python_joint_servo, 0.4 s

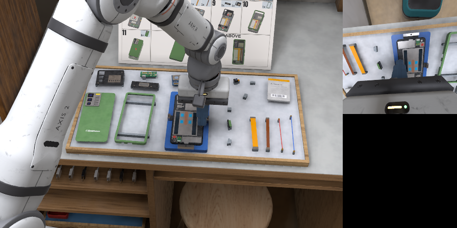R joints 28 38 104 0 38 -34, 529 -249 46, 0 0 -100, -11 99 0, 0. Torso joints 535. Base. Camera -281 -346 912, 68 14 -72, 19 -98 -1
arm.servo_j([0.488, 0.658, 1.824, -0.002, 0.663, -0.597])
arm.gripper.move(0.000)
torso.move(0.535)
base.move(0.000, 0.000, 0.000)

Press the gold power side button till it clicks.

arm.servo_j([0.486, 0.670, 1.824, -0.002, 0.650, -0.596])
